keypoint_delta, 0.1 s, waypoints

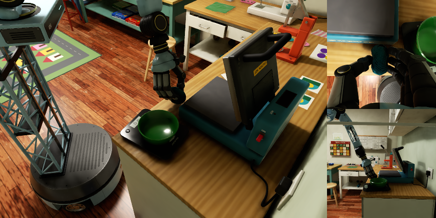R 41 602 712, 29 88 -37, -69 -7 -72, 40, tips 0 -35 176, 30 24 178, 0 28 178, -30 25 178. Camera 668, -1 70 71, 100 1 0

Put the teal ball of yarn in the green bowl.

R499476500490497484511500508t500506499i500498500m500495499r500498500
